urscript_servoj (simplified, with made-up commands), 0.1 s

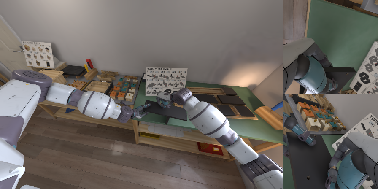R joints 44 36 -45 110 41 -64 11, 647 -56 137, 7 5 -100, 76 64 8, 0, tips 24 46 133, 27 68 135, 9 56 79. L joints 89 46 -123 117 -9 -32 -88, 619 42 125, 73 -68 -1, 0 0 100, 9, tips 21 -39 154, 28 -67 154, 6 -68 153. Torso joints 551. Base. Camera 133 14 753, 70 12 -71, 17 -99 0
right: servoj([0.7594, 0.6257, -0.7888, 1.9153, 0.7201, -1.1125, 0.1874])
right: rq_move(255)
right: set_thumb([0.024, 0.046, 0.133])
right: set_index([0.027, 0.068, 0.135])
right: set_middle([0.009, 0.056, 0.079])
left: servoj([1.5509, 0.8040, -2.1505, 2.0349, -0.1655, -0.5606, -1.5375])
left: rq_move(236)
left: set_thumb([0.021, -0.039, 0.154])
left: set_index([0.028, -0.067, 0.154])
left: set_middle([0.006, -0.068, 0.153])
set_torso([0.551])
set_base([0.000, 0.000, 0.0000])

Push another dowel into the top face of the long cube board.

right: servoj([0.7603, 0.6246, -0.7890, 1.9161, 0.7208, -1.1145, 0.1890])
right: set_thumb([0.024, 0.045, 0.133])
right: set_index([0.027, 0.069, 0.135])
left: servoj([1.5479, 0.8029, -2.1505, 2.0324, -0.1655, -0.5575, -1.5356])
left: rq_move(255)
left: set_thumb([0.022, -0.058, 0.148])
left: set_index([0.029, -0.054, 0.148])
left: set_middle([0.007, -0.061, 0.149])
set_base([0.000, 0.000, 0.0001])
